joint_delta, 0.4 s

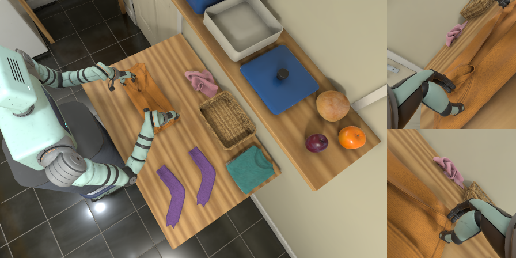R joints 28 20 -23 104 36 -97 63, 520 -152 28, 3 0 -100, 100 0 3, 31, tips 12 18 105, 18 61 105, 4 61 105. L joints 13 17 -22 124 34 -107 65, 428 153 35, 3 0 -100, -100 1 -3, 35, tips 13 -16 104, 18 -63 105, 3 -63 105. Torso joints 256. Base. Camera 310 -543 1221, 23 22 -95, 85 -53 8

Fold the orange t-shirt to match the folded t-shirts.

R499479531525603369508504t500498500i500502500m500501500 L507467543508618365505501t500500500i500500500m500500500 B500500500
